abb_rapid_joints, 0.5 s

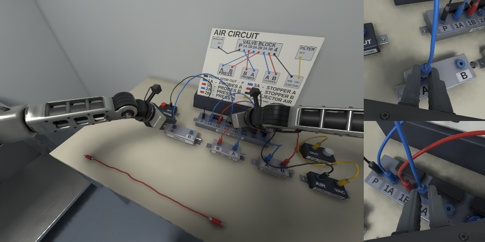R joints 85 58 -109 113 -146 41 68, 527 -208 83, 68 20 -70, 28 -96 0, 12. L joints 73 42 -91 103 -117 36 16, 511 42 92, 43 -58 -70, -81 -59 -1, 12. Torso joints 450. Base. Head 0 45. Camera 121 0 476, 71 0 -71, 0 -100 0
T_ROB_R: MoveAbsJ [85.3,58.1,-109.2,112.6,-146.4,41.4,67.6], vmax, fine, tool0;
T_ROB_R: g_MoveTo 11.7;
T_ROB_L: MoveAbsJ [73.1,41.7,-90.7,103.4,-116.7,36.5,15.5], vmax, fine, tool0;
T_ROB_L: g_MoveTo 11.7;
Set_torso [450.5];
Set_base [0.0,0.0,0.0];
Set_head [0.1,45.0];

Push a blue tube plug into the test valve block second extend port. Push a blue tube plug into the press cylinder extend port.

T_ROB_R: MoveAbsJ [82.6,57.1,-109.8,110.7,-150.3,39.9,70.3], vmax, fine, tool0;
T_ROB_R: g_MoveTo 0.0;
T_ROB_L: MoveAbsJ [71.3,40.9,-91.8,101.4,-118.2,34.2,15.3], vmax, fine, tool0;
T_ROB_L: g_MoveTo 0.0;
Set_torso [449.6];
